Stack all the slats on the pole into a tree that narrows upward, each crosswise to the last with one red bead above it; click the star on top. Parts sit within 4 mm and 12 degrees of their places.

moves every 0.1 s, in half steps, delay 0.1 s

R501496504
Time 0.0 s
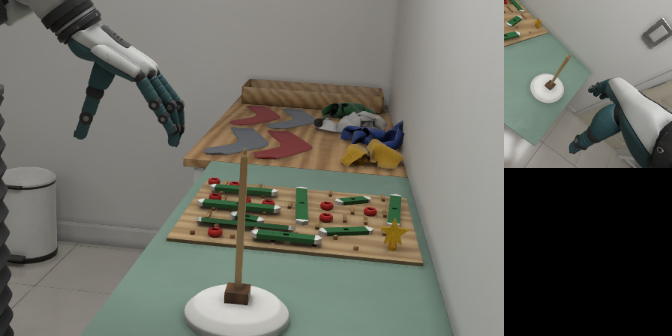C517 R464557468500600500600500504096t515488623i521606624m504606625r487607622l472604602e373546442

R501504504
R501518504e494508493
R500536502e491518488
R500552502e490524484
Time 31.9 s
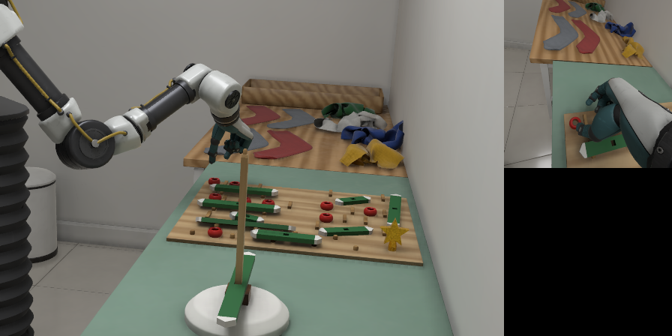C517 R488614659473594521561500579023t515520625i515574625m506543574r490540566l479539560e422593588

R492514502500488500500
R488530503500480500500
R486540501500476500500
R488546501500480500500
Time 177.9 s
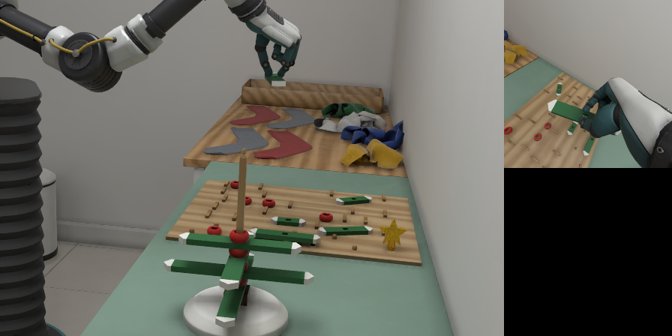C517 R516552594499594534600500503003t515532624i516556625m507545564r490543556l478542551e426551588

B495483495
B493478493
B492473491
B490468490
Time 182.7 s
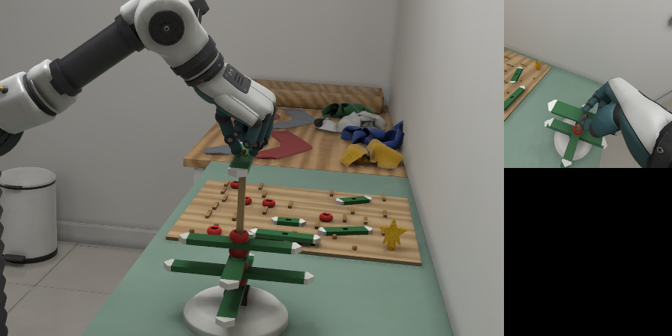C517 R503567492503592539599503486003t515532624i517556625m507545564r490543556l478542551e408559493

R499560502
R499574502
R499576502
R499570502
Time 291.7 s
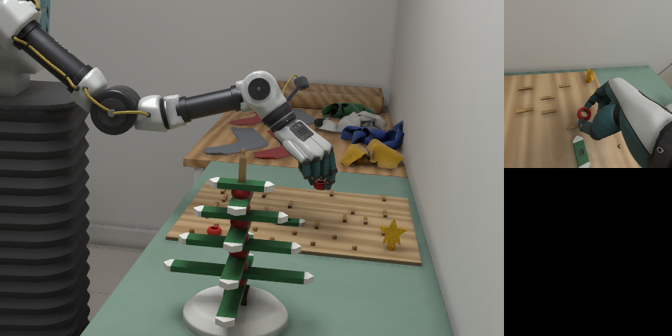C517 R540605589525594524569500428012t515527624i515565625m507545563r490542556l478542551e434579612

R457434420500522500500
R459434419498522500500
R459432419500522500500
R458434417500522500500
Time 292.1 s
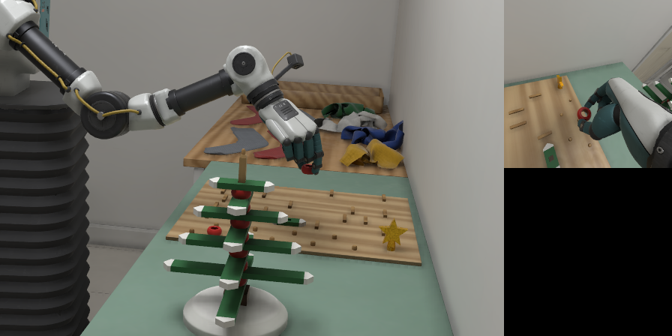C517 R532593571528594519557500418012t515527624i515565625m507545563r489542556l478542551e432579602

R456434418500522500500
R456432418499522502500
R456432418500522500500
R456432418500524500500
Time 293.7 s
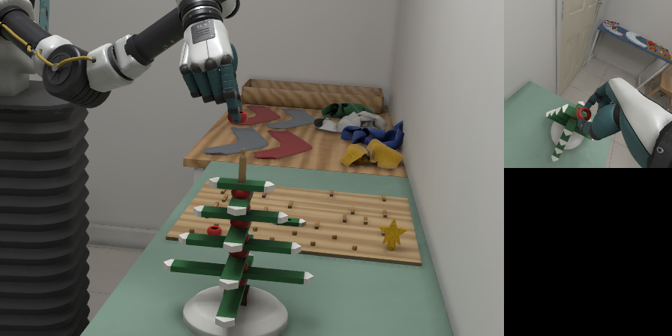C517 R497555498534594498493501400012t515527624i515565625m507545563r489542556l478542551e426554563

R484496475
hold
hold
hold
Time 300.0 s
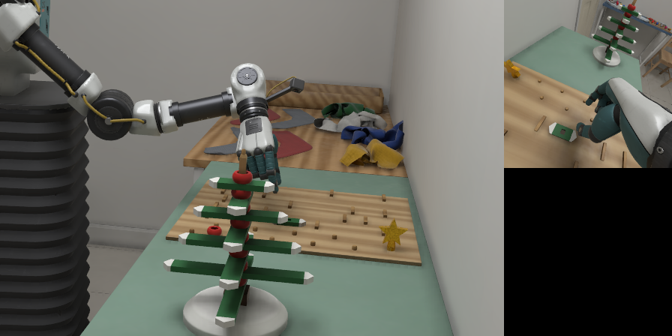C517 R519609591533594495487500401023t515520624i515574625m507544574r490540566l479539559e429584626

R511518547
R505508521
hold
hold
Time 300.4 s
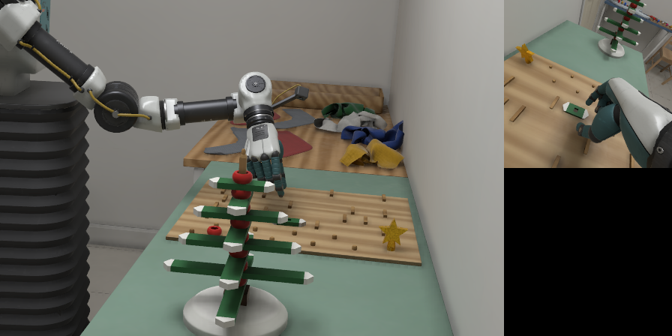C517 R522614602533594495487499401023t515520624i515574625m507544574r490540566l479539559e430581632

hold
R504500489t500502500i500498500
R511508477t500507499i500493499m500500499r500500499l500500499
R519520467t500502500i500498500m499500500r500499500l500499500
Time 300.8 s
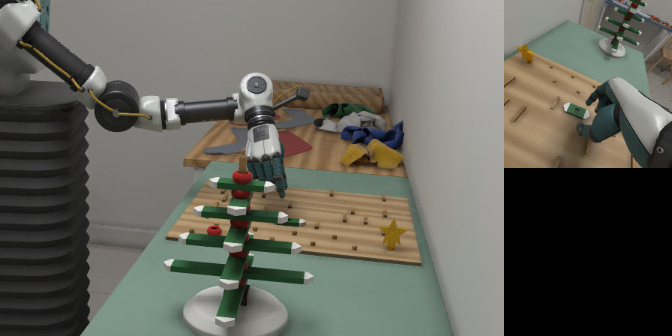C517 R523615601533594495487500401022t515521624i515573625m507544574r490540566l479539559e431581632

R519532467t501508499i501492499m500500498r500500499l500500499
R511538477t500498501i500502501m500500501r500500501l501500501
R503540493
R499534502
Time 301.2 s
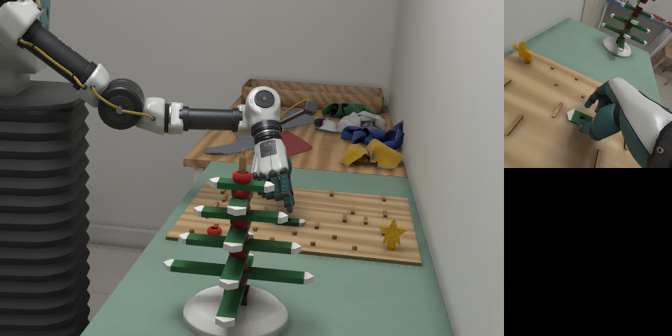C517 R527622595533594495487500401016t515525624i516569625m506543573r490540566l479539559e434578627

R497524503
R498510500
hold
hold
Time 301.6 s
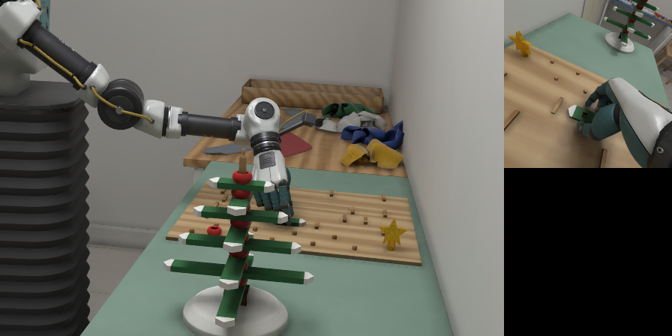C517 R527627595533594495487500401019t515523624i515571626m506543574r490540566l479539560e434579627

hold
Rt500506500i500494500
hold
Ri500494500
Rt500505500i500494500
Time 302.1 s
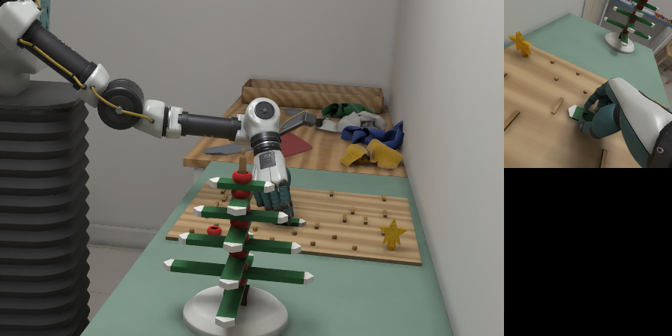C517 R527627595533594495487500401012t515528625i516566626m506543574r490540566l479539560e434578627

Rt500504500i500493500
Rt500504500i501493500
Rt500502499i501495498
Rt500509498i501490497m500500498r500500498l500500498
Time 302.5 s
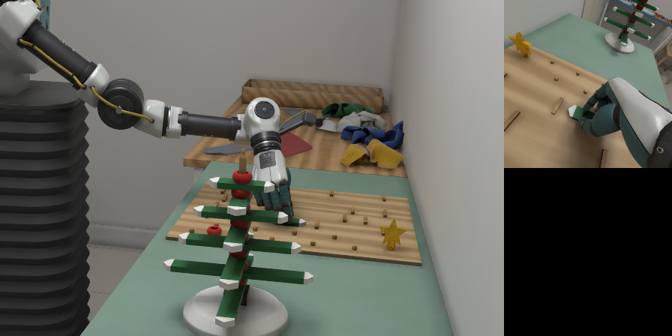C517 R527627595533594495487500401005t515532625i516560626m506543574r490540566l479539560e434578627

Rt500510497i501490496m500500497r500500497
Rt500508498i501492498m500500497l501500497
Rt500509497i501491497m500500497r500500497
Rt501511497i502489497m500500497r500500497l501500497
Rt501513496i502488495m500500497r500500497
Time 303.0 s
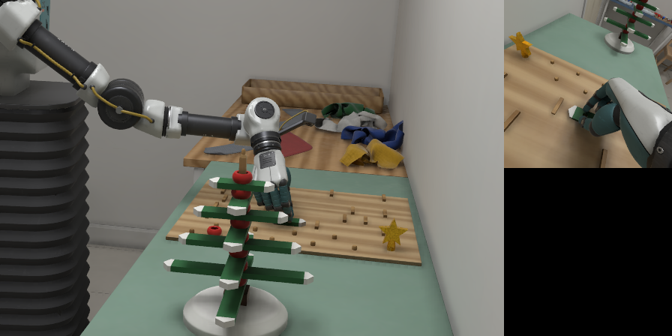C517 R527627595533594495487500401002t515533624i516557625m506544571r490540563l479539557e434578627

R499496502t501512497i502489496m500500497r500500497l500500498
R499486502t501513496i502487495m500500497r500501497l500500498
R499468502t500508498i501492498m500500497l500500498
R498442499500498500500t500507498i501493498m500500497r500501498l500501498
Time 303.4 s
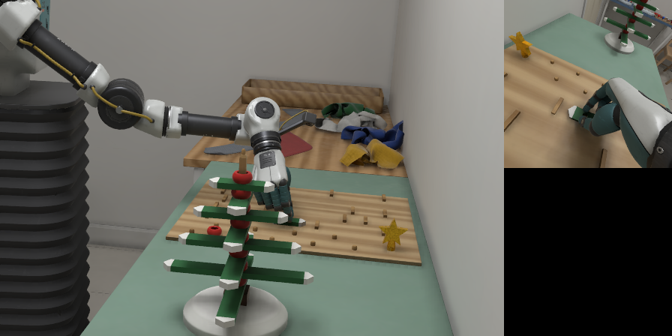C517 R527626595533594495487500401002t515533624i516557625m507544567r490540559l479539554e434578627

R494424493500494500500m500500497r500501498
R491422478500486498500m500501498l500501499
R487430462500476498500r499501499l500501499
R486434448500468500500
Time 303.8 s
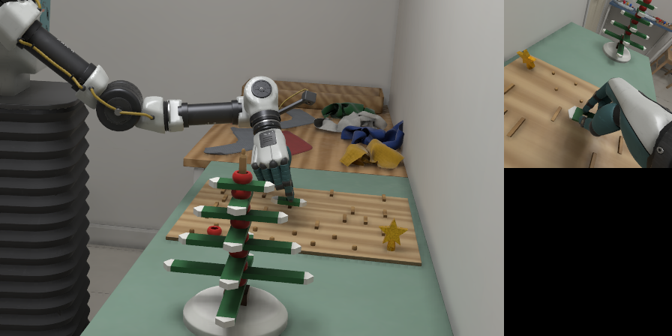C517 R526614593534594497492500400002t515533624i516557626m507544564r490541557l479540552e432580626

R485436442498462500500
R484436440498460500500
R483438442500462500500
R484434440500462500500
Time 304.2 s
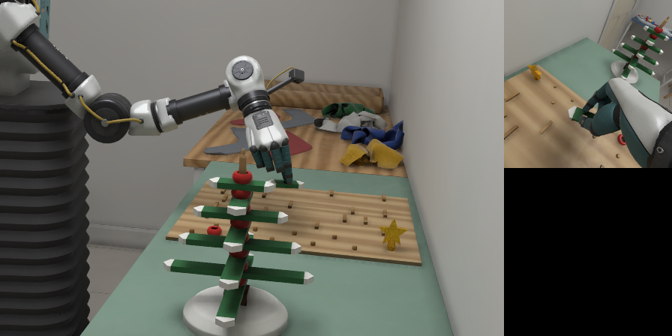C517 R523601582533594505517500401002t515533624i516557626m507545563r490542557l478541551e428585617

R485436442500460500500
R485436442500460500500
R485434442500460500500
R485434442500462500500
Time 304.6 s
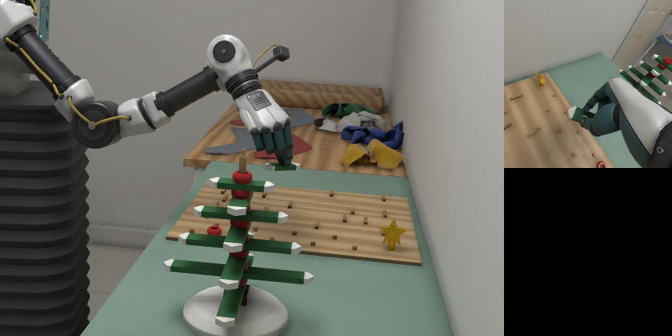C517 R521589570530594514543500410002t515533624i516557626m507545563r490542557l478541551e427584601

R485434442500462498500
R483434442500460498500
R483434442500460500500t501508497i501492497r500501500
R485436442500460500500t501510497i502491496
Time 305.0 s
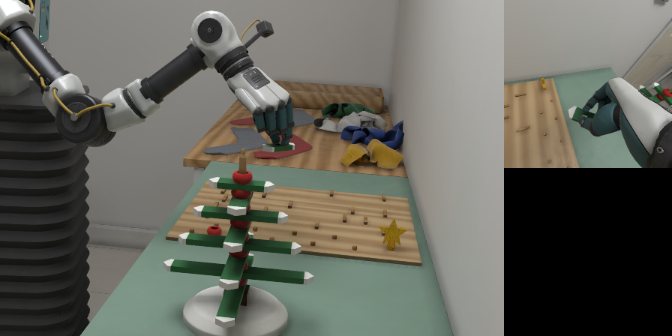C517 R518577558526594522566499425002t515533624i516557625m507545563r490542557l478541551e424578582

R485436444502460500500t501508497i501492497m500500499r500501499l500501500
R485436442502460500500
R485434444502462500500t501510497i501491497
R485438446500464500500t501508498i501493498
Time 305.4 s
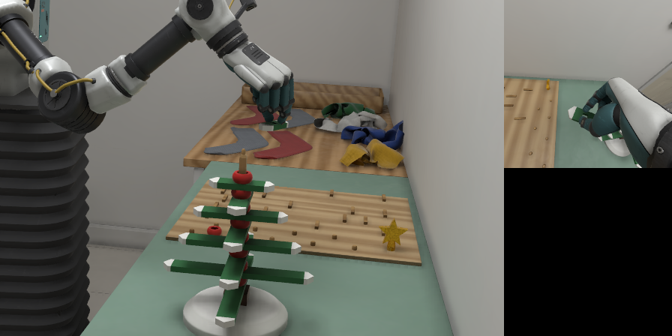C517 R514564546518594529585500447003t515533624i516557625m507545563r490543556l478542551e422566566

R487444452500466498500i501492497
R490458465500474498500t501510498i502490497
R493470477500484500500t501512497i502489496
R496484493500492500500t501514496i502487495
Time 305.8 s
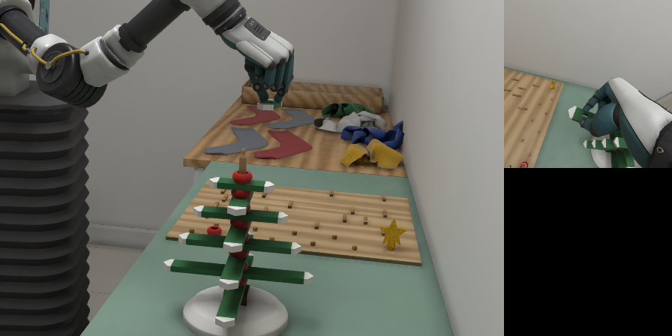C517 R512554536511594532595500468003t515533624i516557625m507545563r490543556l478542551e424553560

Rt501508497i501492497
R497496503t501507498i501493498
Rm500500501
hold
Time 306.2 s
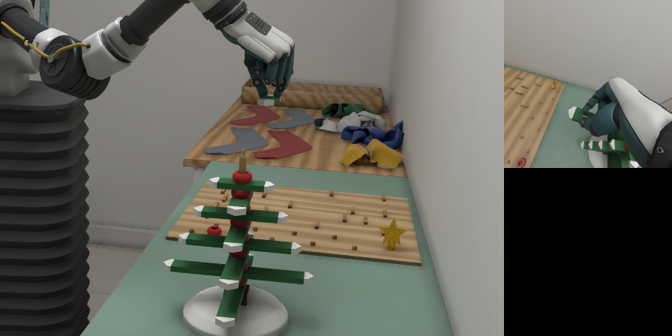C517 R512552534510594533596500471003t515533624i516557625m507545563r490543556l478542551e425550560

B500499500
B498496502
B495491503
B492485505
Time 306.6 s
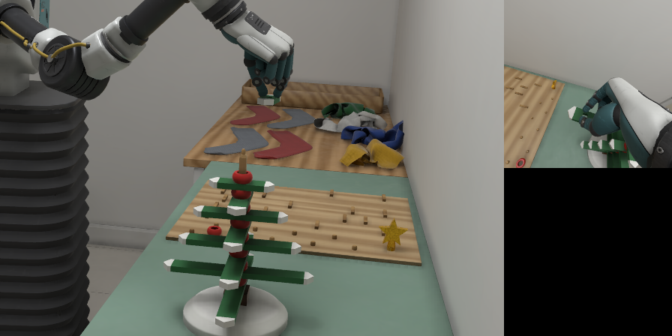C517 R512552534510594533596500471002t515533624i516557626m507545563r490543556l478542551e425550559

B490480507
B487476509
B485472510
B484468511
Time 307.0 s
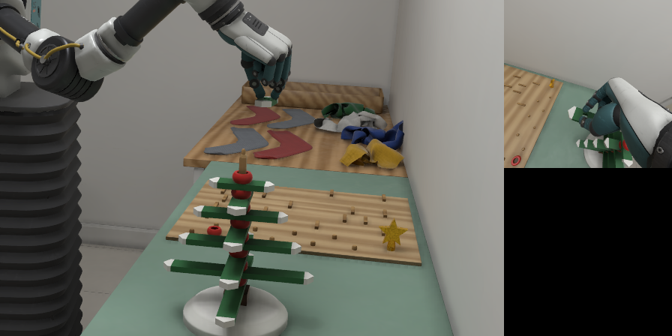C517 R510552529510594533596500473002t515533624i516557626m507545563r490543556l478542551e423550553

B482465512
B481462513
B480461514
R497496503 B479459515
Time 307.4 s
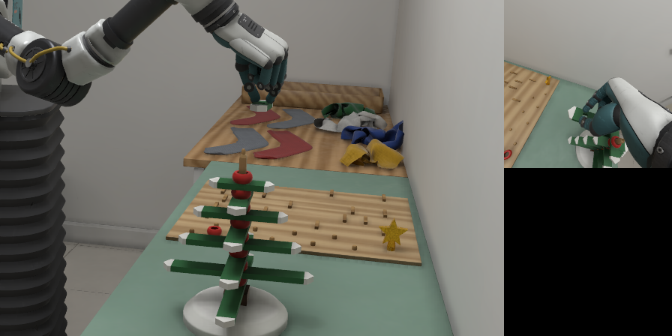C517 R508552520508594533597500476002t515533624i516557626m507545563r490543556l478542551e420550541

B478458515
B478457515
B479457515
B479459515
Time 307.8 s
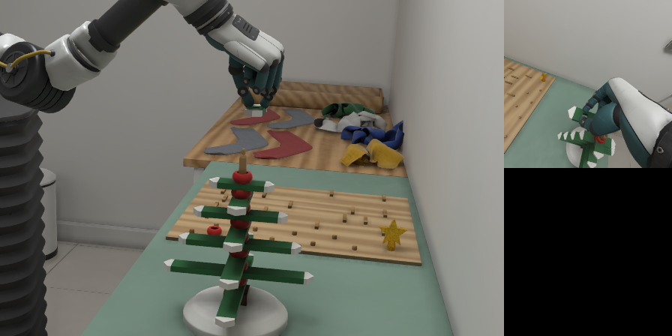C517 R506552509507594534598500481002t515533624i516557626m507545563r490543556l478542551e417550526

B480460515
B481463513
B482465512
B483468511
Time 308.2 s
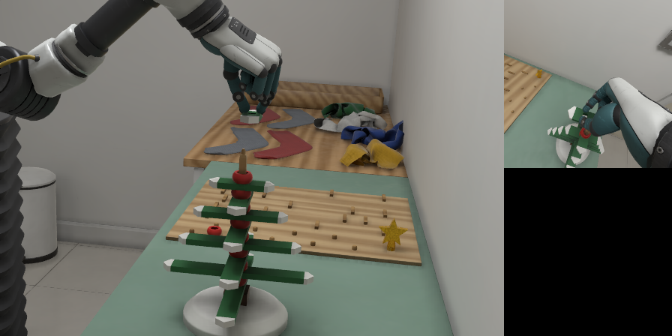C517 R504552498506594534599500485002t515533624i516557626m507545563r490543556l478542551e415550511

B486472510
B488477508
B490481507
B493486505
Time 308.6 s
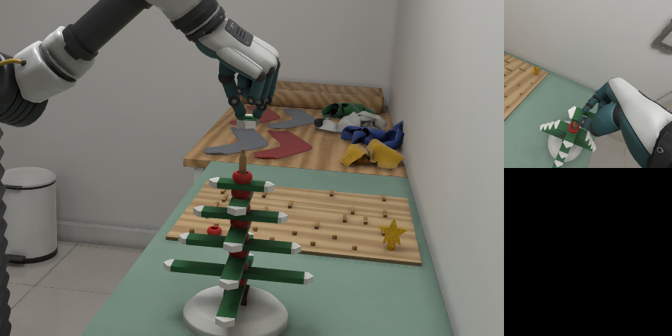C517 R503552490505594534599500487002t515533624i516557626m507545563r490543556l478542551e414550501

B496491503
hold
hold
hold
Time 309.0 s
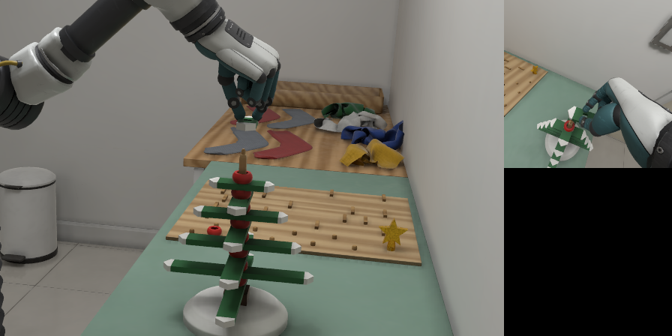C517 R503552487504594534599500488002t515533624i516557626m507545563r490543556l478542551e414551497

R495502513502502500500
R492510520506504501500
R491524525508504500500
R492530520
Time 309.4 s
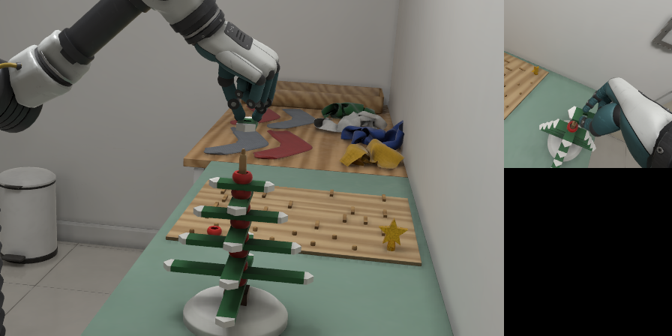C517 R503554490505593536599500487002t515533624i516557626m507545563r490543556l478542551e412552497

R493534516
R496530507502500500500
R497526503
R498520500
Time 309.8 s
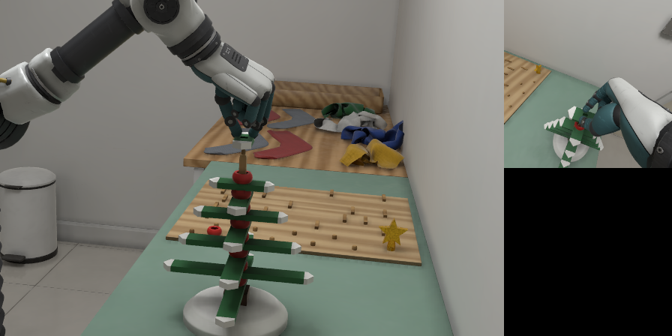C517 R502561493505592538599500486002t515533624i516557626m507545563r490543556l478542551e409558495

R499518502
R497514503
R497508503
hold
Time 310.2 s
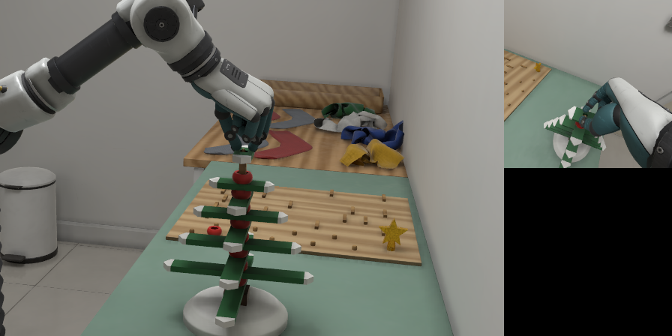C517 R502565493505592539599500486002t515533624i516557626m507545563r490543556l478542551e407560494

hold
hold
R497506503
R497516503
R496520501
